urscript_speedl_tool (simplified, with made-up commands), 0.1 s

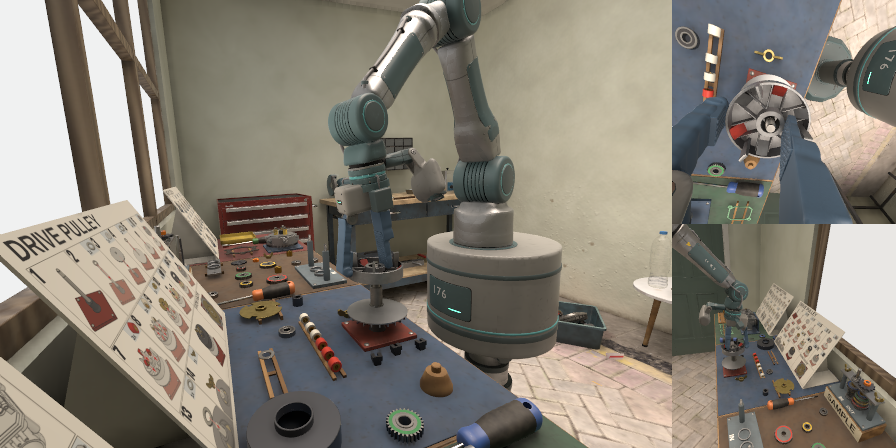R 77 165 571, 15 99 6, 92 -16 37, 66. Base. Camera 300, -1 16 99, 100 5 0

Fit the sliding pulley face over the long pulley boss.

speedl(in_tool([-0.002, -0.005, 0.038, 0.00, 0.00, 0.00]), a=5)
rq_move(96)
set_base([0.000, 0.000, 0.00])
